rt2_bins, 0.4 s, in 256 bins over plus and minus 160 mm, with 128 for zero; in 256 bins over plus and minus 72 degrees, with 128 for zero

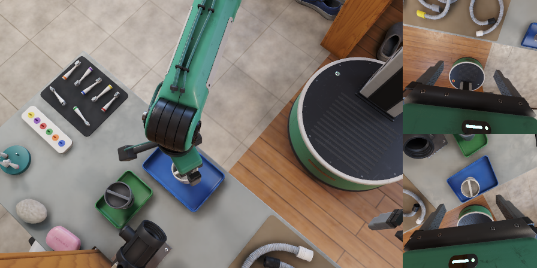R 746 -337 211, 1 2 -100, -33 -94 -2, 110. L 642 66 365, 0 0 -100, 0 -100 0, 110. Camera 853 -185 972, -22 -19 -96, -66 75 0

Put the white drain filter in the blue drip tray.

0 128 128 132 128 128 128 0 128 128 128 128 128 128 0
